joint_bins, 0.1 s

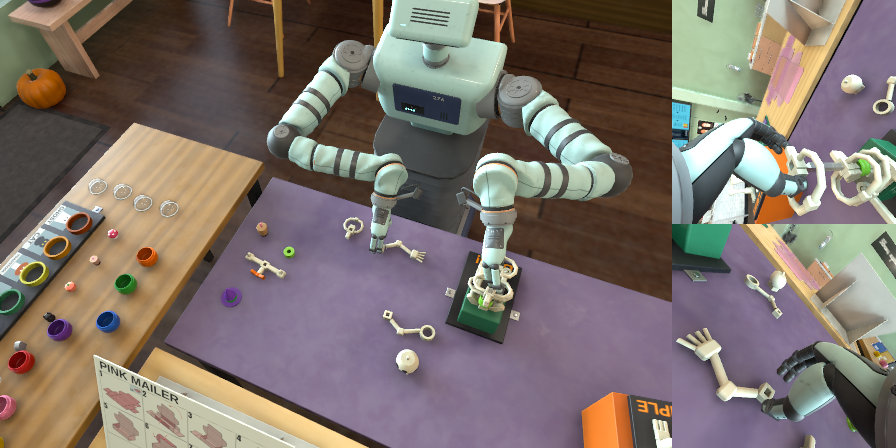R joints 93 36 -76 115 80 -112 133, 501 6 39, 0 0 -100, 100 3 0, 36, tips 13 15 105, 18 63 106, 4 63 105. L joints 94 71 -50 104 99 -126 86, 608 297 249, 1 39 -92, -100 -7 -4, 42, tips 14 -14 105, 19 -65 106, 3 -71 105. Torso joints 128. Base. Camera 1125 230 1098, -49 -28 -82, -40 91 -7

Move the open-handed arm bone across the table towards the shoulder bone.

125 127 126 127 123 130 127 88 128 133 128 128 123 128 128 124 128 125 130 130 131 124 132 126 87 128 128 128 128 128 128 128 128 128 128 128 128 128
